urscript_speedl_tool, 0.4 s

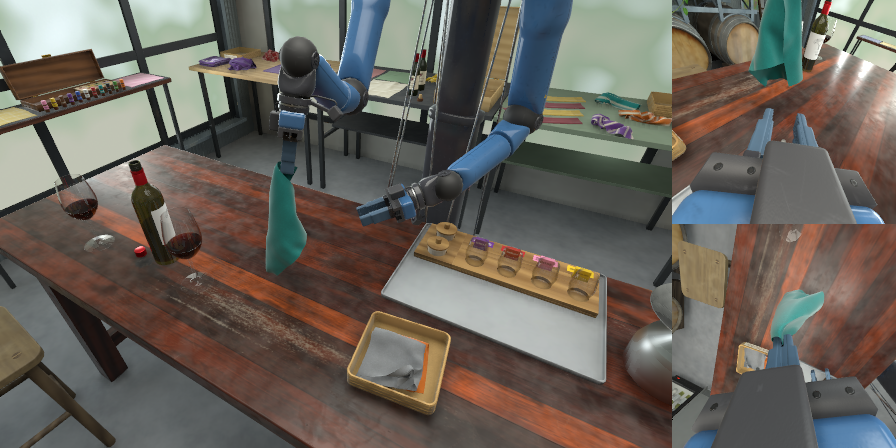R -111 382 739, -17 97 -20, -4 19 98, 2. L 64 549 791, -94 31 -13, -14 -1 99, 31. Base. Camera 724, -1 59 81, 100 1 0

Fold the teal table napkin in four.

speedl(in_tool([-0.011, -0.007, -0.009, 0.02, 0.02, -0.53]), a=5) # right
rq_move(243) # right
speedl(in_tool([0.000, 0.000, 0.000, 0.00, 0.00, 0.00]), a=5) # left
rq_move(170) # left
set_base([0.000, 0.000, 0.000])
